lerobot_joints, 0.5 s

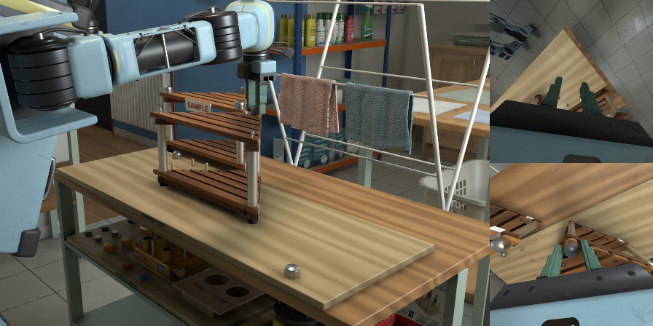R joints 116 5 -95 45 -83 91 49, 633 -81 222, 1 0 -100, -16 -99 0, 36. L joints 128 71 -95 114 101 -99 -9, 412 366 272, 0 -1 -100, 80 60 0, 35. Torso joints 463. Base. Camera -312 -1144 510, 62 73 -29, 76 -65 0
{"right_j1.pos": 115.8, "right_j2.pos": 5.4, "right_j3.pos": -95.0, "right_j4.pos": 45.0, "right_j5.pos": -82.5, "right_j6.pos": 91.2, "right_j7.pos": 48.7, "right_grip.pos": 33, "left_j1.pos": 128.3, "left_j2.pos": 70.9, "left_j3.pos": -94.8, "left_j4.pos": 114.4, "left_j5.pos": 101.4, "left_j6.pos": -99.0, "left_j7.pos": -8.8, "left_grip.pos": 32, "t1.pos": 463.3, "forward.pos": 0.0, "left.pos": 0.0, "turn_left.pos": 0.0}

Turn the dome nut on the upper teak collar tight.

{"right_j1.pos": 115.7, "right_j2.pos": 5.5, "right_j3.pos": -94.4, "right_j4.pos": 45.4, "right_j5.pos": -83.2, "right_j6.pos": 91.4, "right_j7.pos": 28.5, "right_grip.pos": 33, "left_j1.pos": 128.3, "left_j2.pos": 70.9, "left_j3.pos": -94.8, "left_j4.pos": 114.4, "left_j5.pos": 101.4, "left_j6.pos": -99.0, "left_j7.pos": -8.8, "left_grip.pos": 32, "t1.pos": 463.3, "forward.pos": 0.0, "left.pos": -0.1, "turn_left.pos": 0.0}
